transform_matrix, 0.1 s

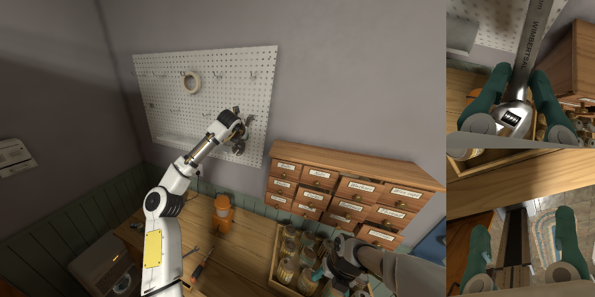R 386 -178 301, 0 0 -100, 0 -100 0, 72. L 611 221 669, 83 0 -57, 0 -100 0, 21. Camera 27 40 921, 80 38 -46, 43 -91 0
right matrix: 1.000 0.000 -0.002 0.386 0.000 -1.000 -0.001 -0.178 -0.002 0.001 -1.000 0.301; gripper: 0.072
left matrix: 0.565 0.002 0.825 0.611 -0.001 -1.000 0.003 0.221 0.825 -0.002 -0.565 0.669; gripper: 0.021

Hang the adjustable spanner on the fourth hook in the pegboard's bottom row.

right matrix: 1.000 0.000 -0.001 0.385 0.000 -1.000 -0.001 -0.178 -0.001 0.001 -1.000 0.301
left matrix: 0.565 0.003 0.825 0.614 0.000 -1.000 0.003 0.222 0.825 -0.002 -0.565 0.663; gripper: 0.000
